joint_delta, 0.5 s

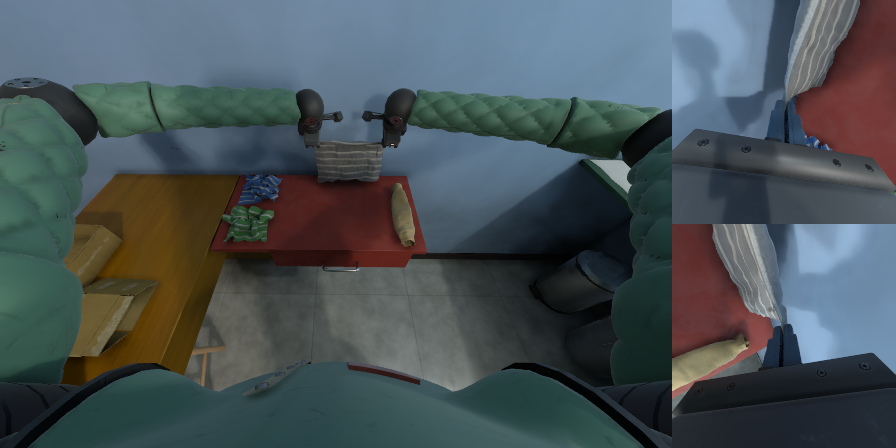R joints 88 45 -96 106 55 -69 -20, 874 -179 976, 55 -1 -84, 84 -1 55, 2. L joints 91 35 -100 103 56 -70 -14, 878 74 974, 55 0 -83, -83 1 -55, 2. Torso joints 683. Base. Head 0 52. Camera 141 -1 1435, 61 0 -79, 0 -100 0

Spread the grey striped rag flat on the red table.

R459522486558404508566498 L465517482558405498569498 B500500500 E501500
